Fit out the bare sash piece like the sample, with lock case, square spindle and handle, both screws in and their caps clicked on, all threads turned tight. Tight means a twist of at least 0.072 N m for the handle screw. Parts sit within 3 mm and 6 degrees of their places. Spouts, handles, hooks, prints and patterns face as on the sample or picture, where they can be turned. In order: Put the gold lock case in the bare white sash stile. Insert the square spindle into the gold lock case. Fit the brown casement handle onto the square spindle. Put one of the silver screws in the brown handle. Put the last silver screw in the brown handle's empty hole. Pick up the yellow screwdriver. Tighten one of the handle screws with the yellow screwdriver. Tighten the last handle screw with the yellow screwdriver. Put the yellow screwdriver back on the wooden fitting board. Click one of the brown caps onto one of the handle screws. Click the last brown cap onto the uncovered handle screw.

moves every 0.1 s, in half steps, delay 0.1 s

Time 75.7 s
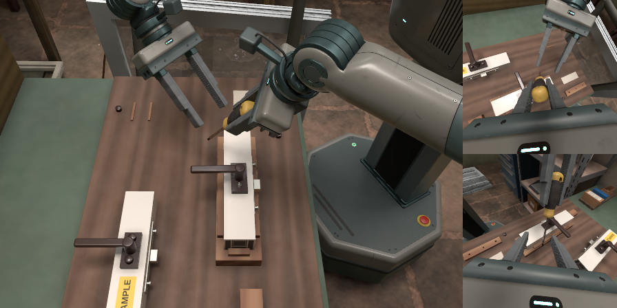C554 R493654386557567452435500424060e490596495 L504639371461586533519472594033e605587308

L513430452519390447500
L511436453514388450500
L511442453511386453500
L509446454508386455500
L509454454503384459500e471436559
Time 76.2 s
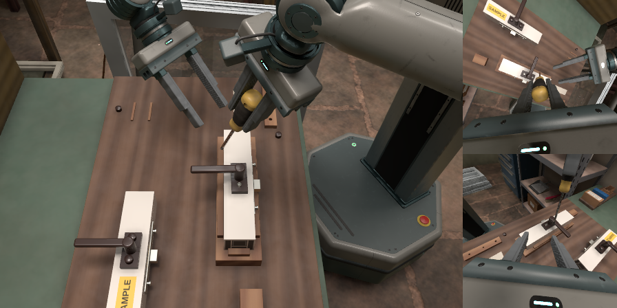C554 R493654386557567452435500424060e490596495 L507626360476595520439469573033e602571316

L508462455500382462500e467442562
L508476455495382465500e465450561
L508492455492382468500e462464558
L508526458489392473500
L505556465488406479500
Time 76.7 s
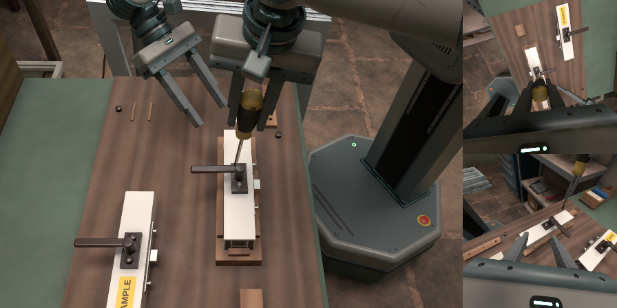C554 R493654386557567452435500424060e490596495 L508619351492599507400491503033e597559327

L504574476492436486500
L503570488
L503548495
hold
R504496502
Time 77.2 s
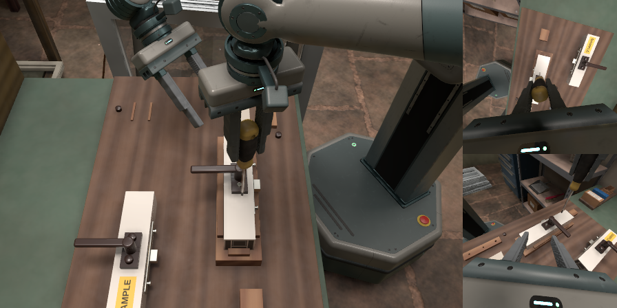C554 R493654386557567452435500424060e490596495 L508631346500600500408500460033e592561330

L504500502
hold
hold
L501500520
L497500538
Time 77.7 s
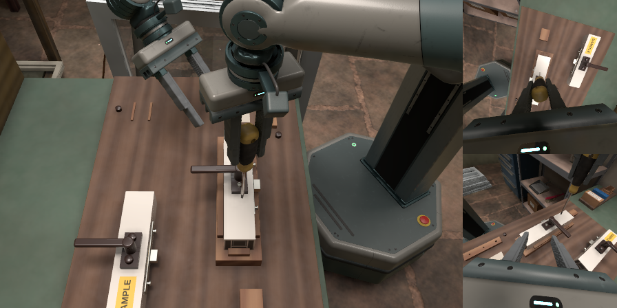C554 R493654386557567452435500424060e490596495 L508633346500600500408500460033e592561330

L495500555
L495502555
L497506541
L500512523
L502514509
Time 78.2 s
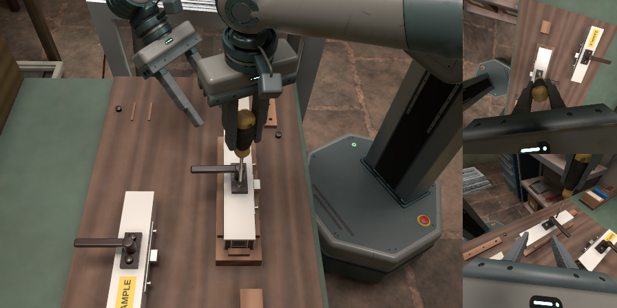C554 R493654386557567452435500424060e490596495 L507634355500600500408500460033e590560333

L504514502
L503510500
hold
hold
hold
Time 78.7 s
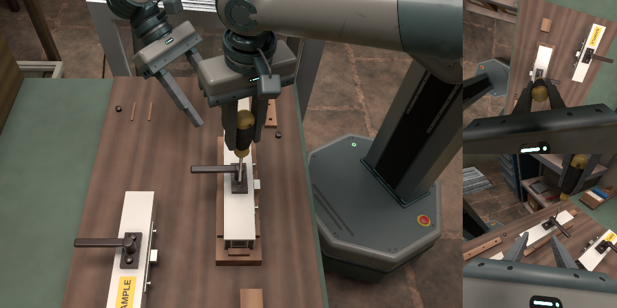C554 R493654386557567452435500424060e490596495 L507635355500600500408500460033e589561333

L503504500500536500500
L501504502501574502500
L501504502501616502500
L501504502503640500500
L501504502503654500500e489540483
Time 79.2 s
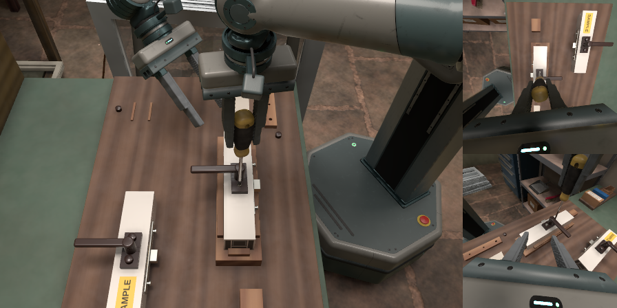C554 R493654386557567452435500424060e490596495 L507636356500600500400500490033e589563332

L504504502503660500500
L504504502501662502500
L504504502501662502500
L504504502503660500500
L504502502502658499500
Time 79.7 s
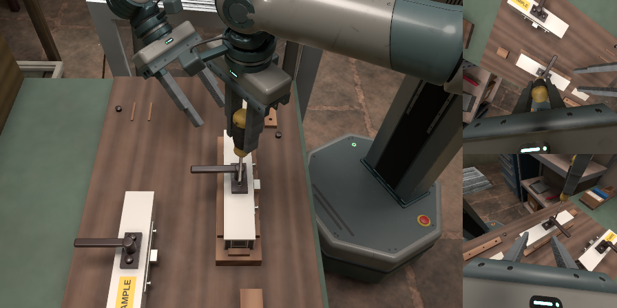C554 R493654386557567452435500424060e490596495 L507636356500600499445500584033e588570328

L504502502502656499500e490534490
L504502502500654500500
L504502502503654500500
L504502502502654499500
L506502501502654499500
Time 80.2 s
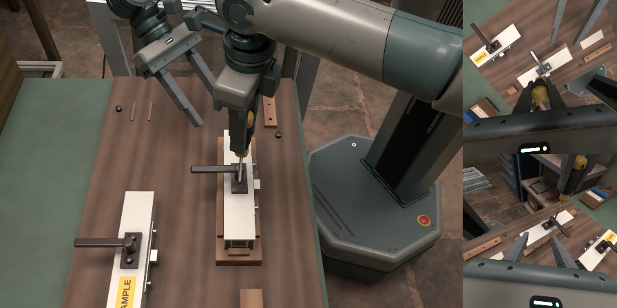C554 R493654386557567452435500424060e490596495 L507636356500600500548500588033e587576326

L506502501502654499500e491530495
L504502499503654500500
L504502499502654499500
L504502499502654499500
L503502500500656500500
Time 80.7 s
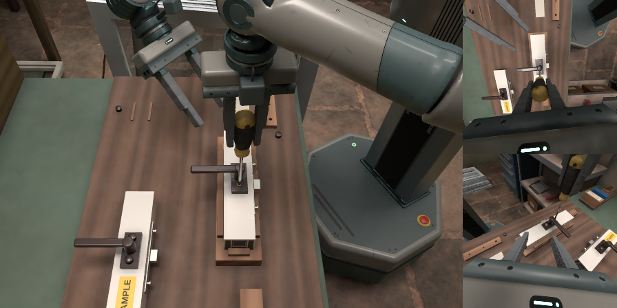C554 R493654386557567452435500424060e490596495 L507636356500600500600500501033e586581324

L503500500500652500500e492522499
L503500500500642500500
L503498500500616500500
L503490500502574499500
L503484500502520499500
